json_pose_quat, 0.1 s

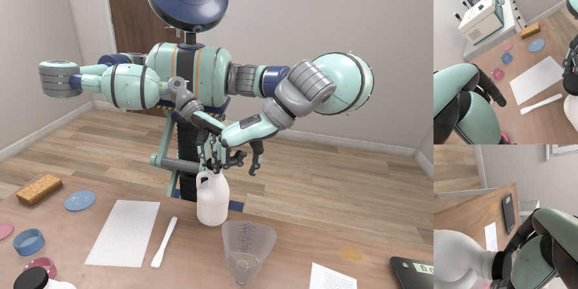R 425 192 960, 68 19 -71, -27 96 0, 22, tips 15 22 124, 15 72 125, 6 45 63, -10 43 56. L 531 259 1031, 3 -2 -100, -25 97 -3, 40, tips 15 -9 125, 15 -84 126, 7 -44 74, -10 -40 66. Camera 943 304 1348, -83 -17 -53, -23 97 5
{"right": {"position": [0.425, 0.192, 0.960], "rotation": [0.380, -0.123, 0.915, 0.053], "gripper": 0.022, "thumb": [0.015, 0.022, 0.124], "index": [0.015, 0.072, 0.125], "middle": [0.006, 0.045, 0.063], "ring": [-0.010, 0.043, 0.056]}, "left": {"position": [0.531, 0.259, 1.031], "rotation": [0.012, -0.128, 0.992, -0.011], "gripper": 0.040, "thumb": [0.015, -0.009, 0.125], "index": [0.015, -0.084, 0.126], "middle": [0.007, -0.044, 0.074], "ring": [-0.010, -0.040, 0.066]}}

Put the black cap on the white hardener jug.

{"right": {"position": [0.424, 0.192, 0.955], "gripper": 0.007, "thumb": [0.016, 0.038, 0.121], "index": [0.017, 0.055, 0.121], "ring": [-0.010, 0.042, 0.057]}, "left": {"rotation": [0.012, -0.129, 0.992, -0.012], "index": [0.015, -0.085, 0.126], "middle": [0.007, -0.044, 0.073], "ring": [-0.010, -0.040, 0.065]}}
